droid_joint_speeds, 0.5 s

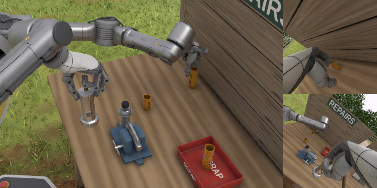R joints 125 80 -86 119 -73 67 -140, 454 -129 387, 0 0 -100, 88 47 0, 33, tips 14 26 134, 26 75 135, 7 75 135, -11 46 60. L joints 67 40 -49 80 37 -116 104, 766 312 147, 0 0 -100, -35 -94 0, 50, tips 13 -18 134, 26 -84 136, 7 -83 135, -11 -43 71. Torso joints 594. Base. Camera 639 -883 1036, -4 76 -65, 100 6 0

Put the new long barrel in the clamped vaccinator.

[0.00, 0.00, 0.00, 0.00, 0.00, 0.00, 0.00, 0.83, 0.000, 0.000, 0.000, 0.000, 0.000, 0.000, 0.000, 0.000, 0.000, 0.000, 0.000, 0.000, 0.09, -0.03, -0.06, -0.55, 0.03, 0.07, 0.19, 0.52, 0.000, 0.000, 0.000, 0.000, 0.000, 0.000, 0.000, 0.000, 0.000, 0.000, 0.000, 0.000, 0.000, 0.000, 0.000, 0.000]
